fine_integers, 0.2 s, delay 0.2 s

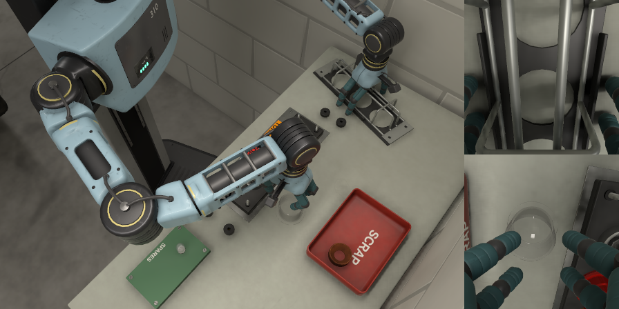R 518 -151 85, 1 0 -100, -99 16 -1, 34, tips 19 -25 131, 19 25 131, -19 25 131, -19 -25 131. L 597 232 15, 0 0 -100, -55 -84 0, 107, tips 19 62 131, 19 -62 131, -19 -62 131, -19 62 131. Base. Camera 596 -530 927, -24 44 -87, 91 40 -5
51759,-15089,8501,-20364,23820,-13,3384,1860,-2485,13072,1857,2519,13079,-1857,2531,13115,-1857,-2544,13104,59713,23227,1459,30109,-8964,-40,10734,1861,6164,13083,1857,-6190,13114,-1857,-6175,13144,-1857,6174,13093,0,0,0

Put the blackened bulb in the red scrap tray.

47159,-13632,9555,-26399,16941,-60,2720,1852,-2190,12969,1857,1970,12954,-1857,1882,12990,-1857,-1876,12979,59703,23214,1472,30114,-8967,-39,10753,1861,6169,13079,1857,-6158,13107,-1857,-6143,13136,-1857,6123,13105,-12,4,-1
